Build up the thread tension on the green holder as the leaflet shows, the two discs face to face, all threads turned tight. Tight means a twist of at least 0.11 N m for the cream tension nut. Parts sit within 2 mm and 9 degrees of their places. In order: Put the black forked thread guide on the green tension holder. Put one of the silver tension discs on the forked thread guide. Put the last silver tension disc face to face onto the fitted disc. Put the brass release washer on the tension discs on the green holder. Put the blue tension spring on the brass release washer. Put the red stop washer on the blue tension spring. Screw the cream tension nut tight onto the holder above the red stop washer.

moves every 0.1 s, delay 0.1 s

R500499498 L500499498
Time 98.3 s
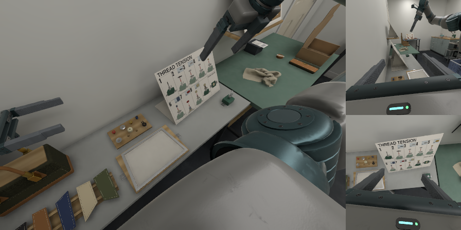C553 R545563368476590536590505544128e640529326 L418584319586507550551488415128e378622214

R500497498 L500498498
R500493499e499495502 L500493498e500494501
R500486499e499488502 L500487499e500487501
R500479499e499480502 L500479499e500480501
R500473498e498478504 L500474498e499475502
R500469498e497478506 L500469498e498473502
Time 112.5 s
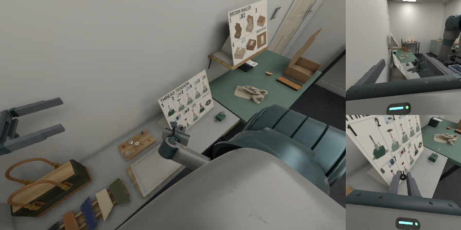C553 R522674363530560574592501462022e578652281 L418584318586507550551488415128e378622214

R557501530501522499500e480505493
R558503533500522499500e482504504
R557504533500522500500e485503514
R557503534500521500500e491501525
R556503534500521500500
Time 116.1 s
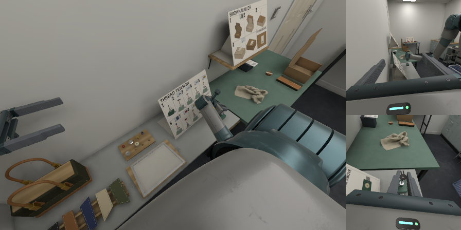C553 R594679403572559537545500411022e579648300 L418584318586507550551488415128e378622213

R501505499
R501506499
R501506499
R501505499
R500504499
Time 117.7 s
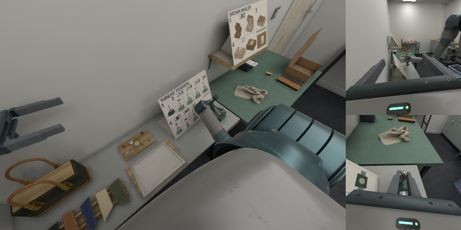C553 R595689403572559537545500411022e578649299 L418584318586507550551488415128e378622213

R500507499
hold
R500502499
hold
hold
R500501499500500500514
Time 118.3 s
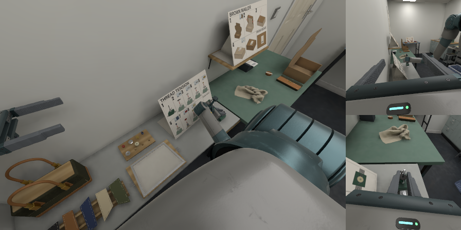C553 R595692403572559537545500411022e577649299 L418584318586507550551488415128e378622214

hold
hold
hold
R499495497
R495489495
R487480491500500500508e493502496
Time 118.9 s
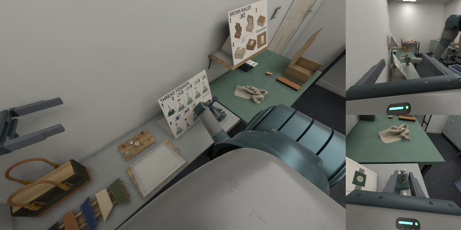C553 R594692403572559537545500411036e577649299 L418584318586507550551488415128e378622213

R477471487500498500500e491503494
R465470480500494500500e493505485
R455478473500487500500e499506473
R448489467500482500500
R445495464500478500500
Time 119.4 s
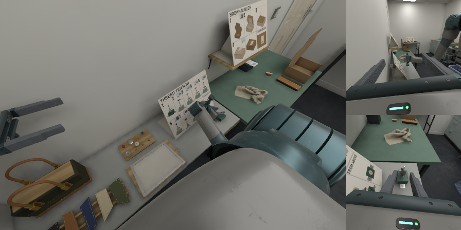C553 R583682396569559542552500414044e575651293 L418584318586507550551488415128e378622213

R444497464500477499500
R444498464500477499500
R443499464500477500500
R443500464500477500500
R443499464500477500500
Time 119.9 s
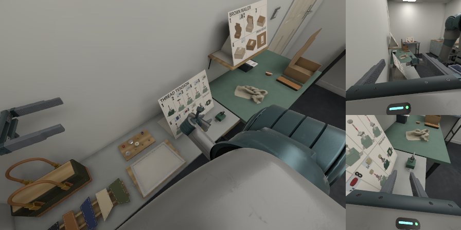C553 R558680381552559562577500436044e580652276 L418584318586507550551488415128e378622214

R443499464500477500500
R443499465500476500500
R442500467500476501500
R441500470500476501500
R440500473500477501500
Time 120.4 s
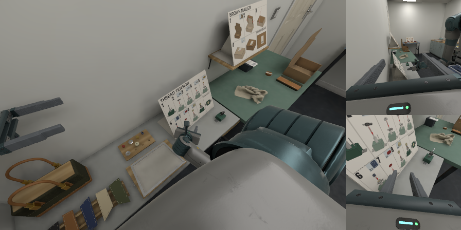C553 R532680366527559576595499467044e584650266 L418584319586507550551488415128e378622214

R438500478501477500500e497501501
R436501482501476500500e494502507
R435502486500476500500
R434502490500476501500
R432502494500476501500
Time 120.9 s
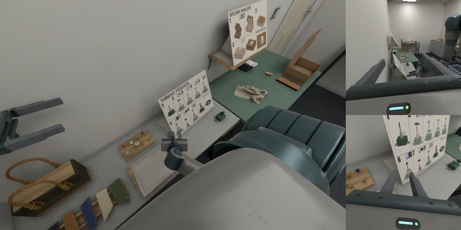C553 R505681356499558581600499502044e583650267 L418584319586507550551488415128e379622214

R431503496500476501500
R431503497500476500500
R431503497500476500500
R431502498500476501500
R431503498499476501500
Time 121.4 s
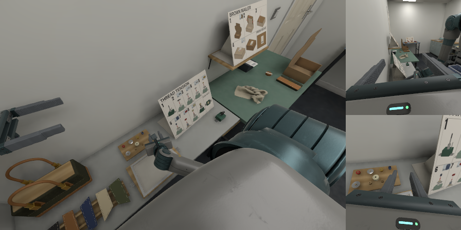C553 R474682354470558576593499537044e576653280 L418584319586507550551488415128e379622214

R432506498499478501500e472500539
R436512498499480500500e469500534
R445518497500484500500
R457523498500489500500
R471524499
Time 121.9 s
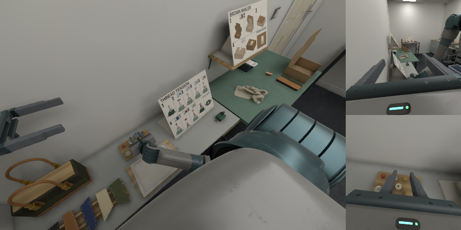C553 R445686353448558563577499564044e563653295 L418584318586507550551488415128e379622214

R482520499499497501500
R492513500
R497506500
hold
hold
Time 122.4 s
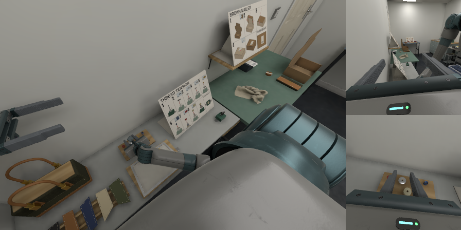C553 R436694353445558560573500568044e558653297 L418584318586507550551488415128e379622214

hold
R501505500
R501510500
R501514499
R501513499
R502509499
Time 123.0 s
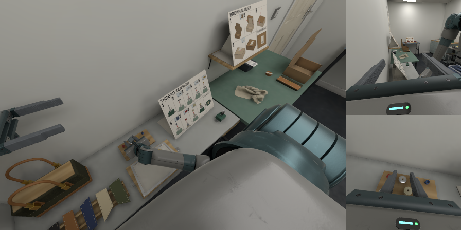C553 R436697353444558560573500568044e557653296 L418584318586507550551488415128e379622214

hold
R501500500
hold
R501499500500500500460
R501499500500500500460
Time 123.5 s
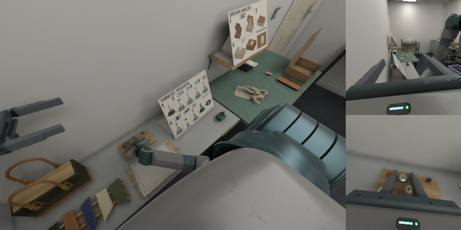C553 R436700353444558560573500568044e557653296 L418584318586507550551488415128e379622214

R501499500500500500472
hold
R501497500
R501493499
R501487499
R501482499
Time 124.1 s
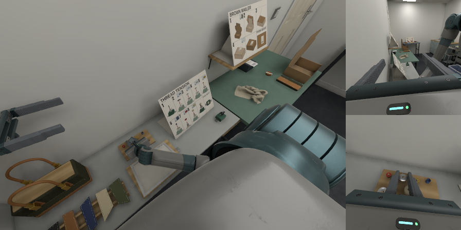C553 R436698353445558560573500568028e557653296 L418584318586507550551488415128e379622214

R501481500
R501483500
R501488500
hold
hold
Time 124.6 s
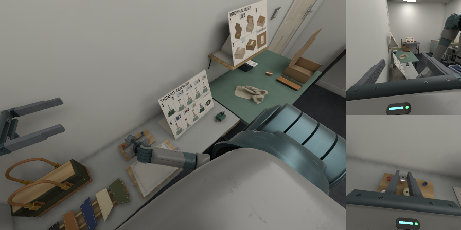C553 R436692353445558560573500568028e558653298 L418584318586507550551488415128e379622214

hold
R509497500500503500500
R519495500500505500500e507502487
R535492500500510500500e516503478
R549490500501514500500
R561488500501518500500
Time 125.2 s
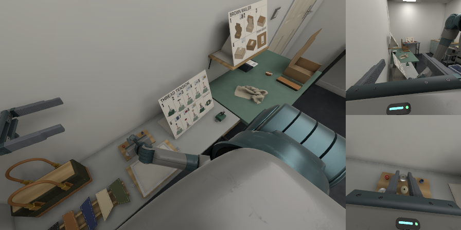C553 R442690353448558562577500564028e561653294 L418584318586507550551488415128e379622213

R568487500501520500500
R571486501501521500500
R572486501501521500500
R572486502500521500500e524496465
R572486503500522500500e522495466
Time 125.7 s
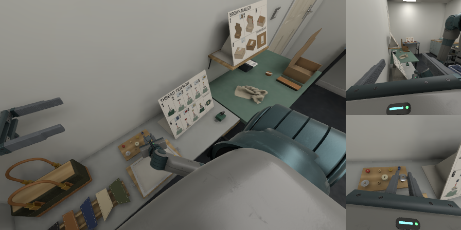C553 R470685353467558575592500540028e574653280 L418584318586507550551488415128e379622214

R572487506500522499500
R572487509501521499500
R571489514501521499500
R570490518501520500500
R569492523501520500500
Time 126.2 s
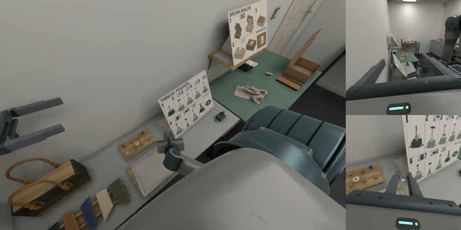C553 R501679356491558581599500510028e585650269 L418584319586507550551488415128e379622214

R567492527501519499500
R565494531500518499500
R563494533500517499500e510496509
R563495534500517500500
R562495533500517500500
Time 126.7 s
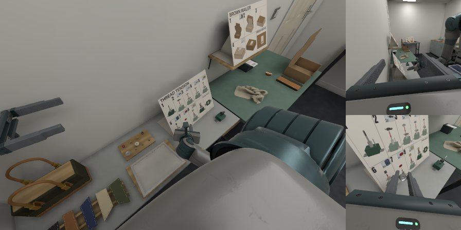C553 R530676368514558580598500482028e592647270 L418584319586507550551488415128e378622214

R562495533500517500500
R561495533500517500500
R561495533500517500500
R561495533500517499500
R561494533500516499500e503498522
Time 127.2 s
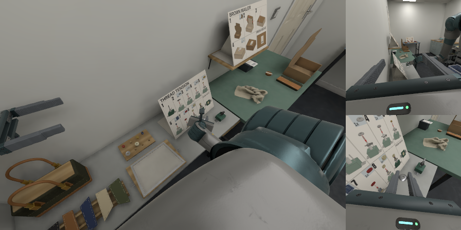C553 R557675383534558574591500458028e597645276 L418584319586507550551488415128e378622214

R560494533501516499500
R559495531500516500500
R555497529500515500500
R546504525500512500500
R536512519500508500500
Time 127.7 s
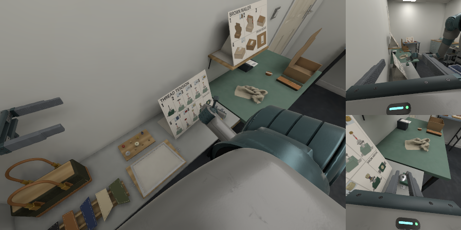C553 R583673398551558563578500437028e598643287 L418584318586507550551488415128e378622214

R523515512
R514513506
R506508502501500500500
hold
hold
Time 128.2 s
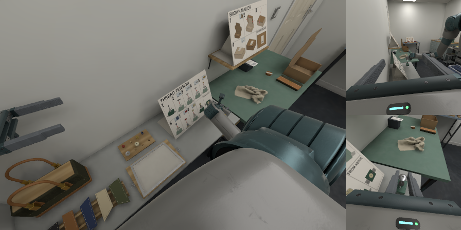C553 R594678404556558559573500432028e599642290 L418584318586507550551488415128e378622213

hold
R500502499
R499504499
R499505499
R500505499
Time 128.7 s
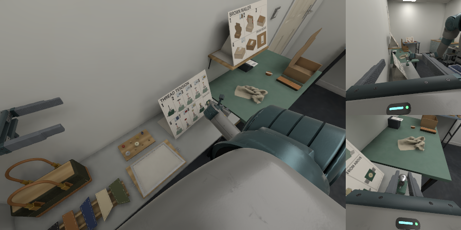C553 R594680404556558560573500432028e599642290 L418584318586507550551488415128e378622214

R500504499
R500504499
hold
hold
hold
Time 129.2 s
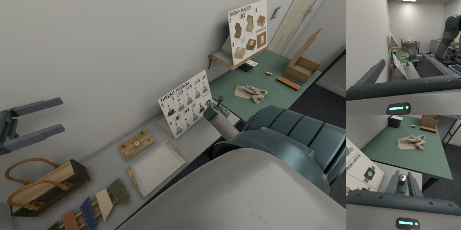C553 R594682404556558560573500432028e598642290 L418584318586507550551488415128e378622214

R500505499
R500512499
R500518499
R500519499
R500517499
R500512499
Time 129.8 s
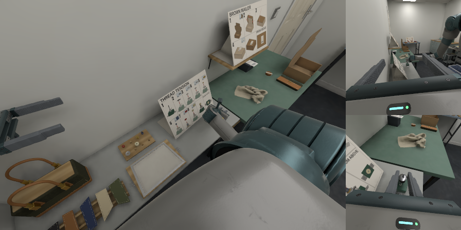C553 R594687404556557560573500431028e597643289 L418584319586507550551488415128e378622214

hold
R500502499500500500513
R500500499
R500498498
R497493495e497502497
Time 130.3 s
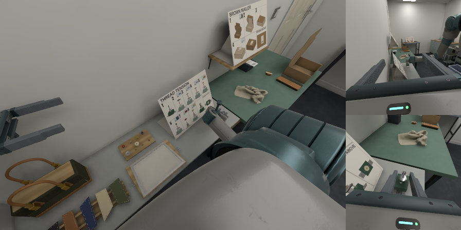C553 R594691404556558560573500432041e596644289 L418584318586507550551488415128e378622214

R493486491500500500503e497502495
R484477484500498500500e498502490
R474471478500496500500
R461476472500490500500
R451485469500484500500
